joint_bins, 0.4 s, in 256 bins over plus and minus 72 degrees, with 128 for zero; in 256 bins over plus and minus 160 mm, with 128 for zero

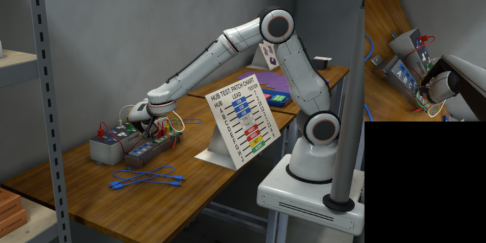R joints -32 22 109 -89 62 56, 644 125 965, 7 -59 -80, 99 -5 12, 0, tips 21 53 176, 24 78 178, 9 65 89, -14 61 80, -31 59 72. Torso joints 507. Base. Camera -199 1270 1560, 49 -80 -36, -85 -52 1

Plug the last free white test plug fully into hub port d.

127 129 125 130 130 125 0 128 128 128 128 128 128 128 128 128 128 128 128 128 128 128 128 128 128 128
